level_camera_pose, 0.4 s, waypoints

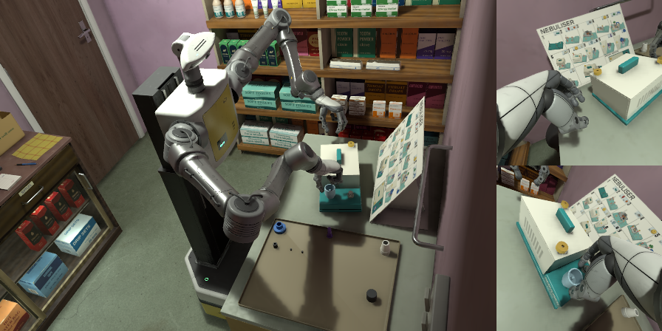R 110 1065 1069, 0 100 -1, 92 0 40, 30, tips 13 19 134, 16 83 135, 7 47 80, -11 44 71. L 172 1058 1388, -5 93 -37, -91 11 41, 31, tips 15 -27 134, 26 -74 135, 7 -74 135, -11 -44 71. Base. Camera 1168, -12 65 75, 98 18 0
R528766517500600499592500540030t500500500i500500500m500500500r500500500 L543765597495593463409511541031t500500500i500500500m500500500r500500500 B500500500

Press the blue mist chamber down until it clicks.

R528764517500600500592500540013t502510500i500490500
